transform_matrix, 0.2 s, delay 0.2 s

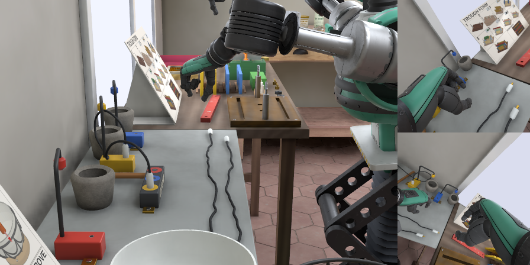R 414 -267 1218, 0 0 -100, 100 0 0, 15, tips 15 26 125, 15 69 126, 7 43 74, -10 40 66, -21 39 60. L 476 -141 1007, 9 -25 -96, -91 36 -18, 15, tips 15 -25 124, 15 -68 125, 7 -43 74, -10 -40 66, -22 -39 60. Base. Camera 321 1241 1343, 10 -95 -30, -99 -11 -1
right matrix: -0.005 1.000 -0.001 0.414 1.000 0.005 -0.004 -0.267 -0.004 -0.001 -1.000 1.218; gripper: 0.015; thumb: 0.015 0.026 0.125; index: 0.015 0.069 0.126; middle: 0.007 0.043 0.074; ring: -0.010 0.040 0.066; little: -0.021 0.039 0.060
left matrix: -0.395 -0.915 0.088 0.476 -0.897 0.363 -0.252 -0.141 0.199 -0.178 -0.964 1.007; gripper: 0.015; thumb: 0.015 -0.025 0.124; index: 0.015 -0.068 0.125; middle: 0.007 -0.043 0.074; ring: -0.010 -0.040 0.066; little: -0.022 -0.039 0.060
base: 0.000 0.000 0.000

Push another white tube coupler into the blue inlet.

right matrix: -0.005 1.000 -0.001 0.414 1.000 0.005 -0.003 -0.267 -0.003 -0.001 -1.000 1.217; index: 0.015 0.068 0.126; ring: -0.010 0.041 0.065; little: -0.022 0.039 0.060
left matrix: -0.189 -0.981 0.047 0.453 -0.887 0.150 -0.436 -0.201 0.421 -0.124 -0.898 0.973; middle: 0.007 -0.044 0.073; little: -0.021 -0.039 0.060
